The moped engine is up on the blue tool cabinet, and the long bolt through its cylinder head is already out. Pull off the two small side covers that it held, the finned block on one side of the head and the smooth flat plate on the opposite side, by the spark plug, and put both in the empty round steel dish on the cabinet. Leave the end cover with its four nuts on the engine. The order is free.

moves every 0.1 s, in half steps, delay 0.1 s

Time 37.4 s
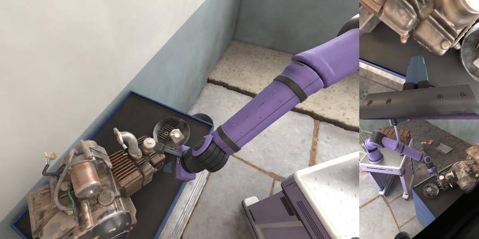C558 R481647294436577502503500600000e596558331

R491498516
R490498519500502500500
R485496527
R478496537500504500500
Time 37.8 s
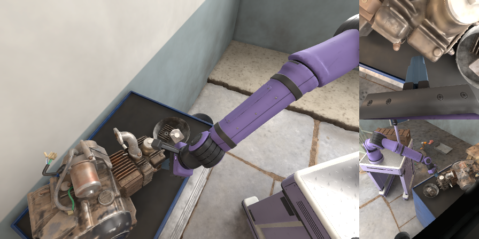C558 R479648298436577502504500600000e596560333

R464496555501508502500
R460496557501508502500
R458496551501506502500
R457494549501506502500
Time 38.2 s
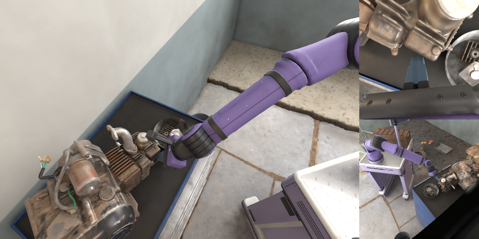C558 R473648307437578504507501600000e594566336

R454494546501506504500
R452494542
R450494537501504502500
R452492532501504502500
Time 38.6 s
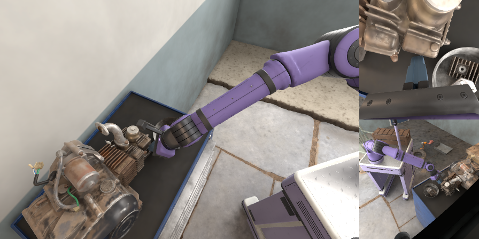C558 R465648315437577506510501599000e591572338

R459494522502502506500
R471494514502500510500
hold
R490492502502500506500
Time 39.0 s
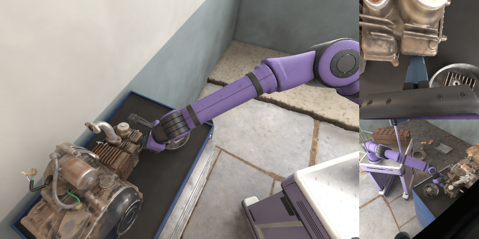C558 R458648320435576508512501599000e588579337

R492492501
hold
R496492500
R507488497
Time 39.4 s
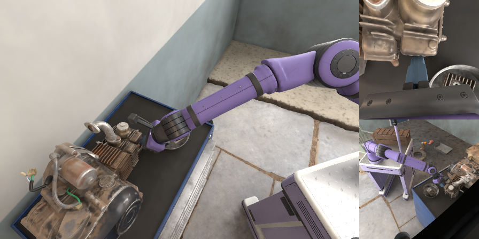C558 R458648320435575508513500599000e588579337

R522482491
R545478484
R562468482
R571450483
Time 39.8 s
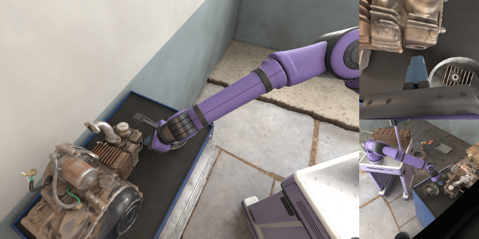C558 R466643318434574508513500599000e593568338

R572436487500500500540
R573428489499500498540
R568430488499500498540
R543454494500500500540
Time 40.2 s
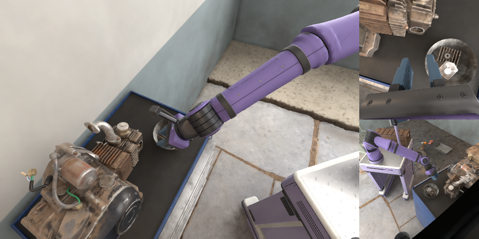C558 R479631315434574508512500599041e603554339

hold
R503498497
hold
hold
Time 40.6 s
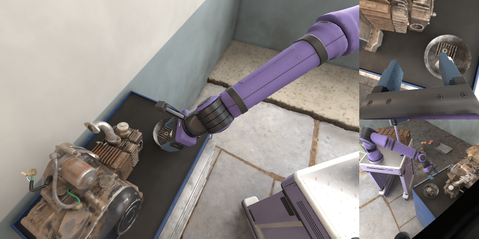C558 R482628315434574508512500599070e608549339

hold
hold
hold
R502496499
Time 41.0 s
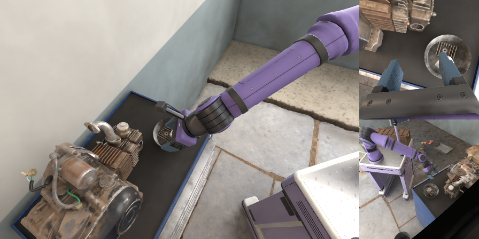C558 R482628315434574508512500599070e608549339

hold
hold
hold
hold
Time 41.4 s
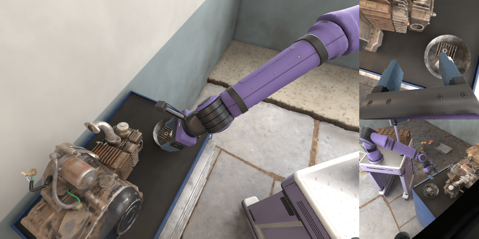C558 R482627315434574508512500599070e608549339

done
